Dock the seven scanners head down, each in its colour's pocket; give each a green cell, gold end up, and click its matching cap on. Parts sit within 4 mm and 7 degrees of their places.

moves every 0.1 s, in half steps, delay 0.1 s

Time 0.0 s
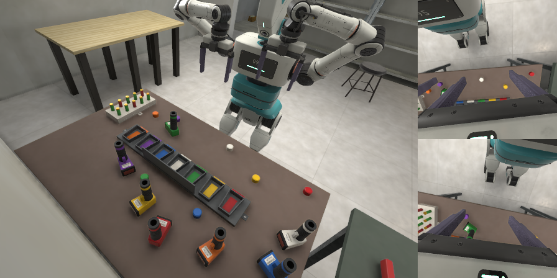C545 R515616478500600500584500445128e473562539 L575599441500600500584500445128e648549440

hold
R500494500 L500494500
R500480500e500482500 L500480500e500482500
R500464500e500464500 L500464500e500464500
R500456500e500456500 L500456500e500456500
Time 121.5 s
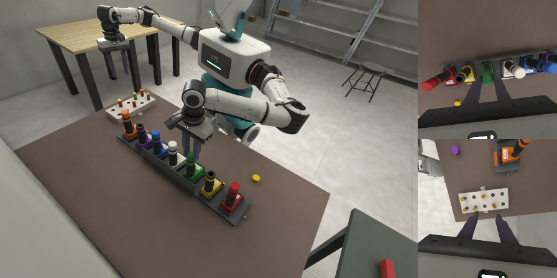C545 R399630487500600500421500439051e421580557 L495641368500600500420500560032e569587369

L502522501
hold
hold
hold
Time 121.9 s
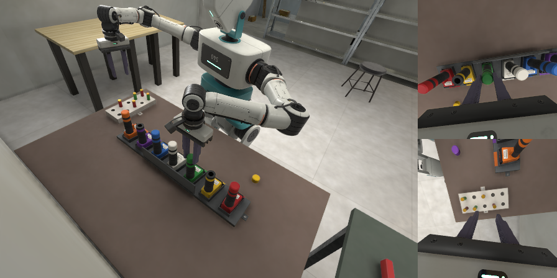C545 R399631487500600500421500439051e421580557 L495644368500600500420500560032e569589369

L500504500500500500518
hold
hold
hold
hold
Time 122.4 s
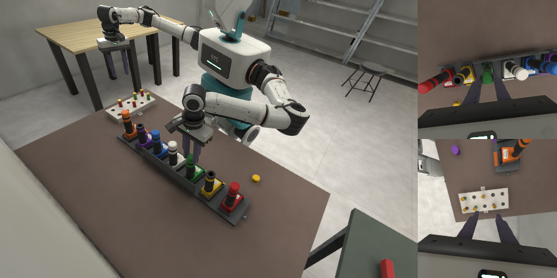C545 R399631487500600500421500439051e420580557 L495644368500600500420500560041e569589369

hold
L500484500
L501456498
L489442519497506501500
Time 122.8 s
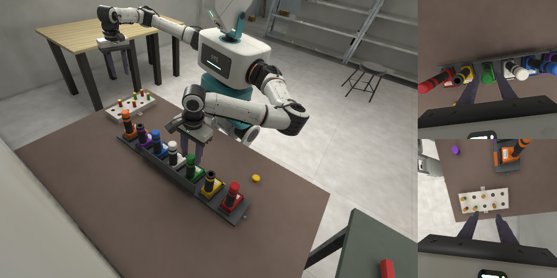C545 R399631487500600500421500439051e420580557 L495643368500600500420500560050e569589369

L468448558493516505500e471470506
L454462586489524508500e463474507
L449476595488528510500e458476509
L446486596489528513500
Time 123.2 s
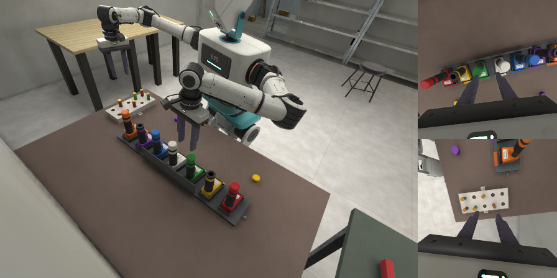C545 R399630487500600500421500439051e421580557 L489632379496600495427500569050e564583370

L446494596492528512500
L446498598494528513500
L446500598493528514500
L447502601493526514500
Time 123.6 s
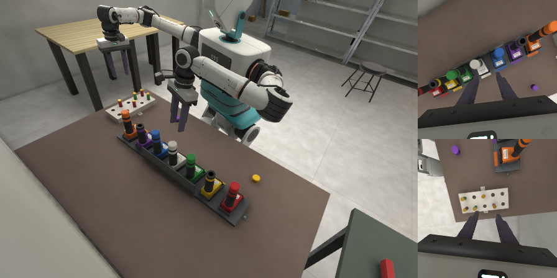C545 R399631487500600500421500439051e420580557 L478630400486598490443500582050e552580373

L447504601493526514500
L447512599496528513500
L448522597496528513500
L448530597497528516500e440504533
